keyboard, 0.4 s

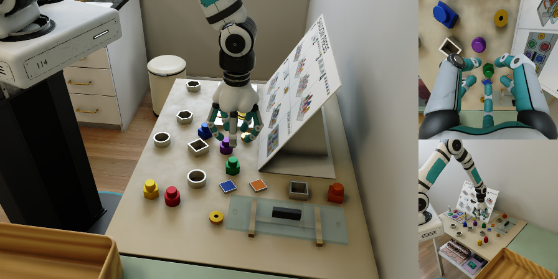R 56 543 704, 0 100 1, 47 1 -88, 52, tips 0 -34 147, 32 -11 147, 20 27 146, -20 27 147, -32 -10 147. Base. Camera 1418, -1 62 78, 100 1 0

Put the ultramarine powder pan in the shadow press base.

> a16 f19 s77 e2
